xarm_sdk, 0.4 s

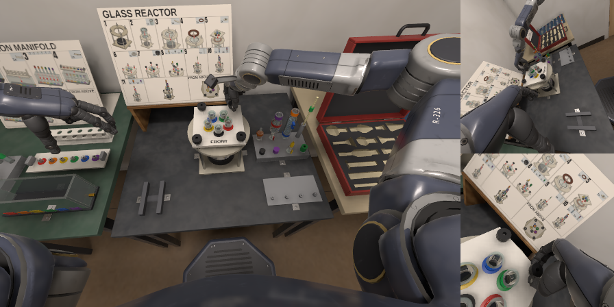R 583 -52 170, 0 0 -100, 97 25 0, 20, tips 16 28 124, 24 62 125, 6 63 125, -10 43 56, -22 42 51. L 369 296 294, 0 0 -100, -44 90 0, 96, tips 15 11 123, 24 -105 124, 6 -105 125, -10 -40 66, -22 -39 59. Base. Camera 103 -4 608, 53 -5 -84, -8 -100 0
right.set_servo_cartesian([583.4, -52.0, 170.4, 180.0, -0.1, 104.2])
right.set_gripper_position(176)
right.move_thumb(15.7, 27.7, 124.0)
right.move_index(23.7, 62.0, 125.5)
right.move_middle(6.0, 63.2, 125.0)
right.move_ring(-10.1, 42.8, 55.8)
right.move_little(-21.8, 41.6, 50.5)
left.set_servo_cartesian([368.7, 296.1, 293.7, -179.8, -0.1, -154.1])
left.set_gripper_position(850)
left.move_thumb(15.1, 11.3, 123.3)
left.move_index(23.7, -105.1, 124.4)
left.move_middle(6.0, -105.1, 125.5)
left.move_ring(-9.7, -39.8, 65.7)
left.move_little(-21.6, -39.3, 59.3)
base.move(0.0, 0.0, 0.0)

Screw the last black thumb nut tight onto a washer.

right.set_servo_cartesian([583.4, -52.9, 170.6, 180.1, -0.1, 104.3])
right.set_gripper_position(199)
right.move_thumb(15.8, 25.4, 124.0)
right.move_index(24.4, 64.1, 125.6)
right.move_middle(6.3, 65.2, 125.1)
right.move_ring(-10.7, 42.4, 56.4)
right.move_little(-21.1, 40.8, 51.1)
left.set_servo_cartesian([368.7, 295.9, 293.7, -179.8, -0.1, -154.1])
left.move_thumb(14.7, 11.3, 123.4)
left.move_index(23.6, -105.2, 125.0)
left.move_middle(6.4, -105.1, 125.4)
left.move_ring(-9.9, -40.0, 65.0)
left.move_little(-21.2, -39.0, 59.3)
base.move(0.0, 0.1, 0.0)
